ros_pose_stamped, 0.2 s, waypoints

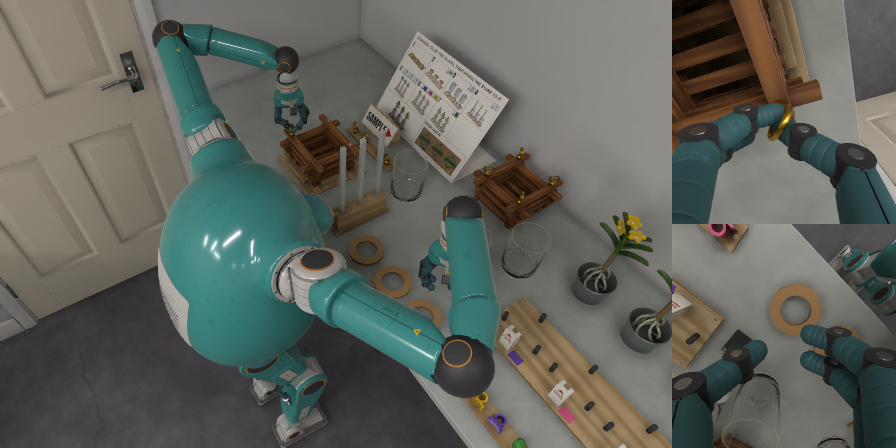R 304 -312 206, -1 -1 -100, -70 71 0, 25, tips 0 -22 146, 12 21 147, -12 20 146. L 309 398 137, -1 1 -100, -94 34 1, 1, tips 0 -1 142, 12 -7 143, -12 -31 146. Base. Camera -232 -705 1178, 34 53 -78, 85 -53 1
right_pose: {position: {x: 0.3041, y: -0.3125, z: 0.2062}, orientation: {x: 0.379, y: -0.925, z: 0.004, w: 0.005}}
right_gripper: {position: 0.0255}
right_thumb: {thumb_x: 0.0000, thumb_y: -0.0219, thumb_z: 0.1457}
right_index: {index_x: 0.0115, index_y: 0.0210, index_z: 0.1467}
right_middle: {middle_x: -0.0115, middle_y: 0.0204, middle_z: 0.1462}
left_pose: {position: {x: 0.3094, y: 0.3977, z: 0.1370}, orientation: {x: 0.574, y: -0.819, z: -0.005, w: 0.001}}
left_gripper: {position: 0.0011}
left_thumb: {thumb_x: 0.0000, thumb_y: -0.0008, thumb_z: 0.1418}
left_index: {index_x: 0.0115, index_y: -0.0072, index_z: 0.1429}
left_middle: {middle_x: -0.0115, middle_y: -0.0308, middle_z: 0.1463}
base: {forward: 0.0000, left: 0.0000, turn_left: 0.000}

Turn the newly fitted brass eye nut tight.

right_pose: {position: {x: 0.3050, y: -0.3127, z: 0.2060}, orientation: {x: 0.379, y: -0.925, z: 0.003, w: 0.005}}
right_gripper: {position: 0.0252}
right_thumb: {thumb_x: 0.0000, thumb_y: -0.0213, thumb_z: 0.1457}
right_index: {index_x: 0.0115, index_y: 0.0205, index_z: 0.1466}
right_middle: {middle_x: -0.0115, middle_y: 0.0205, middle_z: 0.1462}
left_pose: {position: {x: 0.3128, y: 0.3964, z: 0.1360}, orientation: {x: 0.575, y: -0.818, z: -0.004, w: -0.001}}
left_gripper: {position: 0.0163}
left_thumb: {thumb_x: 0.0000, thumb_y: 0.0132, thumb_z: 0.1428}
left_index: {index_x: 0.0115, index_y: -0.0222, index_z: 0.1459}
left_middle: {middle_x: -0.0115, middle_y: -0.0303, middle_z: 0.1462}
